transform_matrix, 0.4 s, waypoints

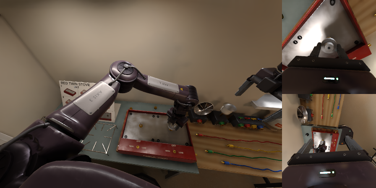R 489 -273 417, 0 0 -100, -90 -44 0, 110. L 486 -54 114, 0 0 -100, -50 -86 0, 54. Base. Camera 133 28 694, 66 26 -70, 36 -93 0
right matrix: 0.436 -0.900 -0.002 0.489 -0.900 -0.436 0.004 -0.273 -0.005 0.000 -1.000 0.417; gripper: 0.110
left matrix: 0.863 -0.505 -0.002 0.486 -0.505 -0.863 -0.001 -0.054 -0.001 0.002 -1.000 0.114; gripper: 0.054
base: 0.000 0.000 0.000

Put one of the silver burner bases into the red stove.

right matrix: 0.451 -0.893 -0.002 0.489 -0.893 -0.451 0.005 -0.273 -0.005 0.000 -1.000 0.417
left matrix: 0.867 -0.498 -0.002 0.487 -0.498 -0.867 -0.002 -0.055 -0.001 0.002 -1.000 0.105; gripper: 0.043
